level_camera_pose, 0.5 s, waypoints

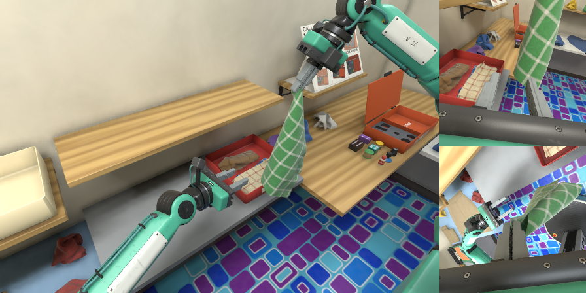R 196 261 580, -49 86 -12, 83 50 24, 2. L 47 493 494, 72 21 66, 68 0 -74, 40. Base. Camera 1605, 0 61 79, 100 1 0
R549565395451586488583550524002 L512623373572521566568500426040 B500500500

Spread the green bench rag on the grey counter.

R549565393456586474573550546000
